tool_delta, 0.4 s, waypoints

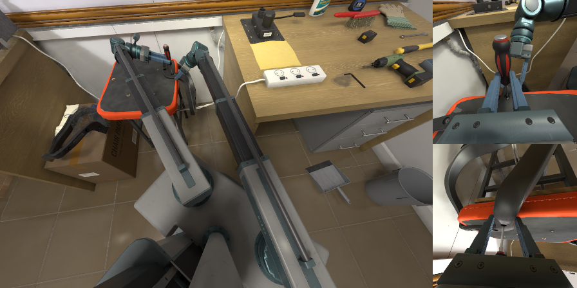R -232 619 786, -63 74 21, -27 4 -96, 47. L -270 529 796, 92 36 11, 12 1 -99, 20. Camera 1211, 0 89 45, 100 0 0

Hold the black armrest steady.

R500499500501500502491 L505500496508503496480
